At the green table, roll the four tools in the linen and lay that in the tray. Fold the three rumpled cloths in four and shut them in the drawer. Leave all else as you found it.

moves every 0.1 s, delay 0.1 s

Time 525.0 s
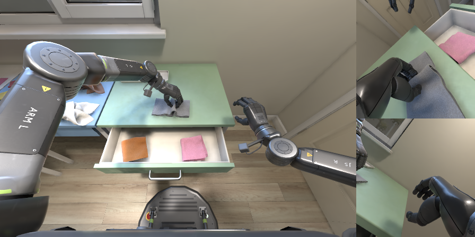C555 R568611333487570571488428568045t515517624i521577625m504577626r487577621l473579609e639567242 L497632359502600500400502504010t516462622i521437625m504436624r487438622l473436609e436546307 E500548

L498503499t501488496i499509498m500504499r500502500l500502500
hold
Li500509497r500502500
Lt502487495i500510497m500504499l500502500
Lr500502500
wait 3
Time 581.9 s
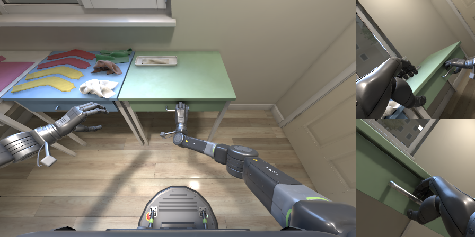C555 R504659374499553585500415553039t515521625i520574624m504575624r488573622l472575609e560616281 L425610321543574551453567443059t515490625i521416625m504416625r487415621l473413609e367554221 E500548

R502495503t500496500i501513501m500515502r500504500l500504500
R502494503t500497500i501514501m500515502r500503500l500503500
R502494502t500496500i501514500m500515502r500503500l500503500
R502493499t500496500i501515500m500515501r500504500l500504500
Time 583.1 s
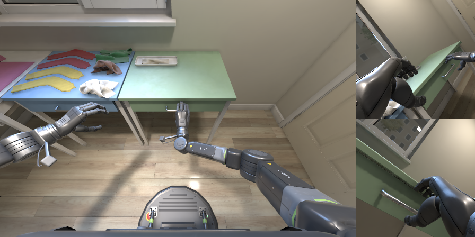C555 R507649360499554584500416554071t515505625i521589625m504593625r488588622l472591609e576617277 L425610320543574551453567443059t515490625i521416625m504416625r487415621l473413609e367554221 E500548

R518481472497498500500t500496500i500503500m500499500r500505500l500503499
R519480474498498500500r500503500
R520480475498498500500t500497500i500503500m500502500r500503500l499505498
R524481478498498500500t500497500i500502500m500502500r500502500l500503499e533490491
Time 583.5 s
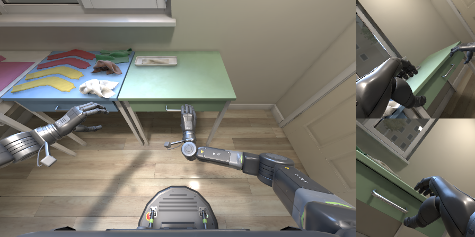C555 R514641350497557582498418557076t515502625i521592625m504592625r488593622l473593608e590615272 L425610320543574551453567443059t515490625i521416625m504416625r487415621l473413609e367554221 E500548

R527482480497498500500t500497500i500503500m500503500r500503500l500503499e534487492
R528483483497498500500t500497500i500503500m500503500r500503500l500504498e534485491
R529483483498498500500t501497500i500503500m500503500r500503500e534484489
R529483484498498500500m500503500l499503499
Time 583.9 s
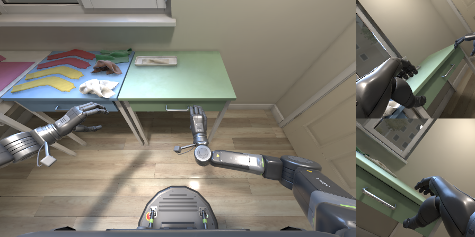C555 R525634342495560580496420560084t515497625i521596625m504596625r488597622l473595607e604609268 L425610320543574551453567443059t515490625i521416625m504416625r487415621l473413609e367554221 E500548

R530483484498498500500t500497500i500503500m500503500r500503500l499505498
R530483484498498500500
R530483484498498500500t500497500i500503500m500503500r500503500l500503498
R530483484497498500500l500502499
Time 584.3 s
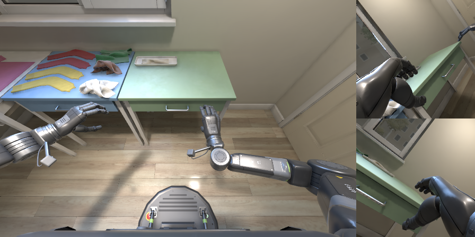C555 R536628335493563578494422562091t515494625i522600625m504599625r488600622l472599605e617601262 L425610320543574551453567443059t515490625i521416625m504416625r487415621l473413609e367554221 E500548

R530483485497498500500t500497500i499503500m500503500r500503500l500503499e530471483
R530483485498498500500e529469482
R530483485498498500500t500498500i500502500m500503500r500503500l499503498e527468480
R526486486
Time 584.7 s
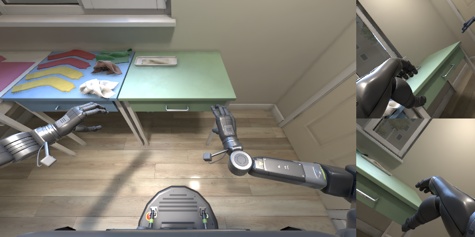C555 R548621329491566575492424565096t515491624i521603625m504602625r487603622l473600604e629589254 L425610320543574551453567443059t515490625i521416625m504416625r487415621l473413609e367554221 E500548

R521488489499499500500t500499500
R515491492499499500500
R511494495499499500500
R506496497
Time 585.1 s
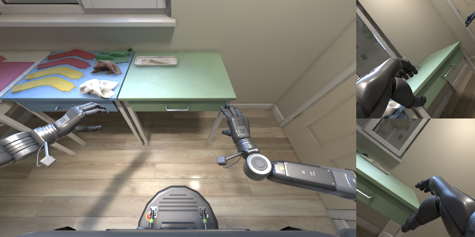C555 R555617325490567574491425566096t515490624i521602625m504604625r487604622l473600605e634581248 L425610320543574551453567443059t515490625i521416625m504416625r487415621l473413609e367554221 E500548

R504498499
hold
hold
hold
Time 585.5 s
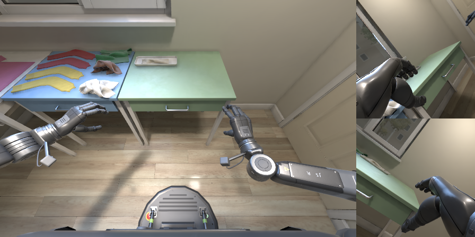C555 R556617325489567574491425566096t515490624i521602625m504604625r487604622l473600605e635580248 L425610320543574551453567443059t515490625i521416625m504416625r487415621l473413609e367554221 E500548

hold
hold
hold
hold
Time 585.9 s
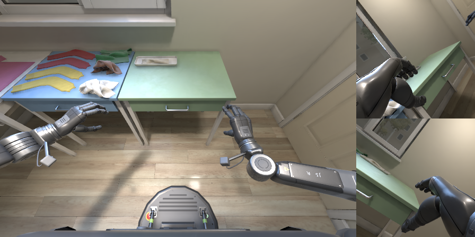C555 R556617325489567574491425566096t515490624i521602625m504604625r487604622l473600605e635581248 L425610320543574551453567443059t515490625i521416625m504416625r487415621l473413609e367554221 E500548

hold
hold
hold
hold
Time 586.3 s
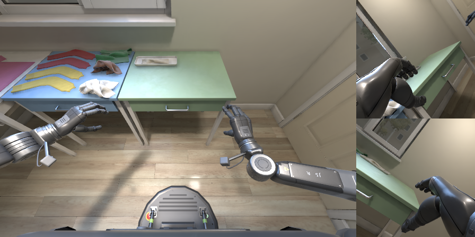C555 R556617325489567574491425566096t515490624i521602625m504604625r487604622l473600605e635581248 L425610320543574551453567443059t515490625i521416625m504416625r487415621l473413609e367554221 E500548

done
